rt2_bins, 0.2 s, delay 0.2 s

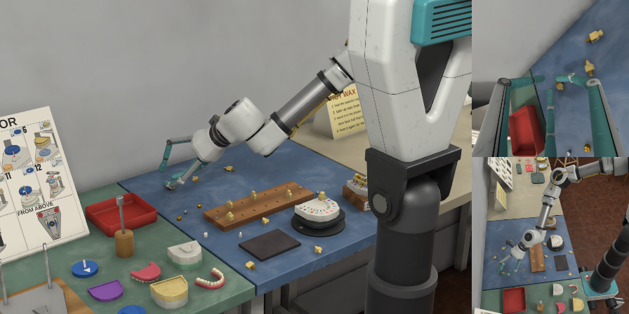R 743 39 35, 67 31 -67, -61 -29 -74, 27, tips 0 -20 199, 17 10 199, -17 11 199. Base. Camera -753 878 869, 74 -52 -42, -58 -82 -1

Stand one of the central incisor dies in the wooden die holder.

0 127 127 123 128 128 128 215 128 128 128 128 128 128 128 128 128 128 128 128
